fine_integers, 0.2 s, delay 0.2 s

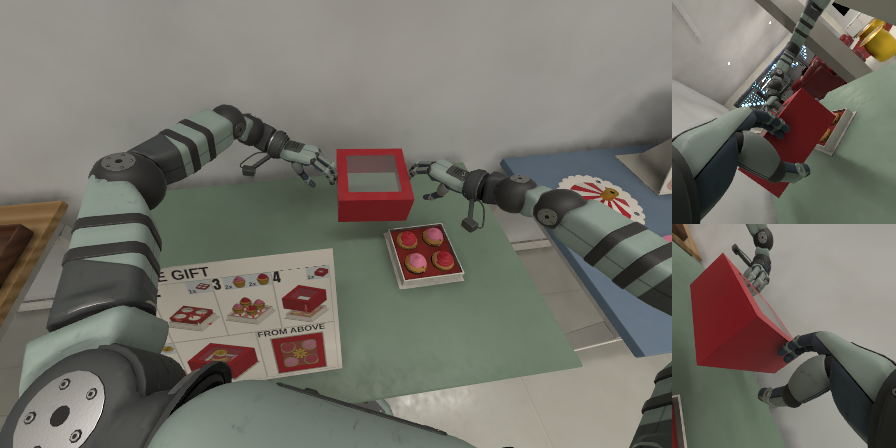R 602 -70 184, 27 45 -85, 42 74 53, 50, tips 12 8 104, 20 71 105, 5 71 105, -8 34 55. L 560 163 186, -5 -54 -84, 7 84 -54, 50, tips 13 -8 105, 20 -71 106, 5 -70 105, -8 -34 56. Base. Head 14 55. Camera 126 18 657, 55 14 -82, 24 -97 0
60221,-6998,18417,7415,27883,7902,5019,1232,801,10435,1998,7079,10532,537,7081,10535,-841,3377,5517,55987,16261,18565,-1256,-29880,8779,4969,1263,-830,10457,1965,-7085,10563,533,-7034,10526,-831,-3379,5588,0,0,0,2438,9582

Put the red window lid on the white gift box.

59968,-6508,18525,7186,27961,7940,5685,1248,836,10437,2434,8270,10424,536,7116,10537,-842,3378,5507,55998,15805,18532,-1299,-29894,8626,5433,1274,-877,10466,2012,-7068,10585,411,-7962,10541,-830,-3375,5616,362,-1386,-454,2429,9553
